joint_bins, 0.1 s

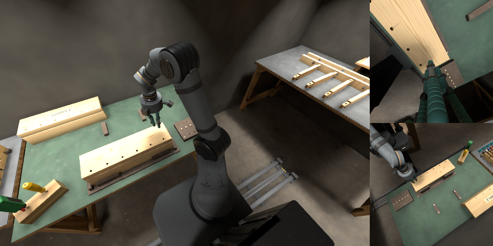R joints 31 -49 25 110 -14 53 -97, 521 28 228, 0 0 -100, 98 20 0, 20. Torso joints 858. Base. Camera 6 132 866, 55 -30 -78, -48 -88 0

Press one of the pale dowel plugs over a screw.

134 133 133 128 130 122 122 40 128 128 128 128
